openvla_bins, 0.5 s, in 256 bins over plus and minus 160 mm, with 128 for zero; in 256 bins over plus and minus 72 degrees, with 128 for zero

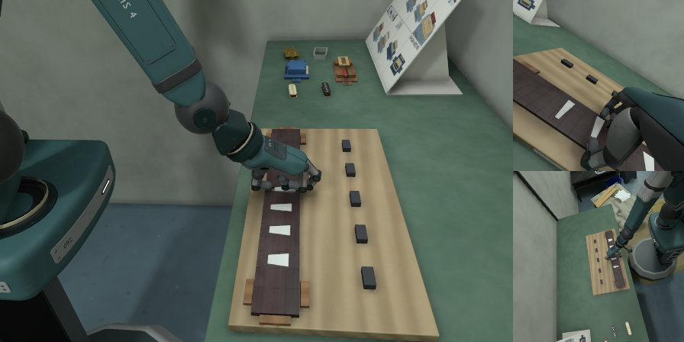R 50 35 721, 6 65 76, 100 1 -9, 27, tips 16 18 107, 16 76 108, 6 43 73. Base. Camera 470, -5 -81 -58

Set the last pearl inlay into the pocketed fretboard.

120 128 129 128 126 129 72 128 128 128 128 128 128 128 128 128 128 128 128
